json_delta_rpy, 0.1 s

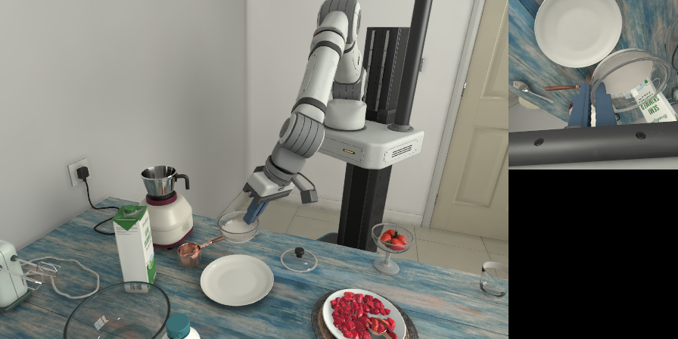R 693 244 198, 26 -38 -89, 96 18 20, 5. Camera 1085 751 586, -57 -72 -39, -79 62 1

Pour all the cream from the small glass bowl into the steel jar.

{"arm": {"position": {"x": 3.0, "y": -20.9, "z": 11.4}, "rotation": {"roll": 0.1, "pitch": 0.0, "yaw": -1.9}, "grip": 0.00}}
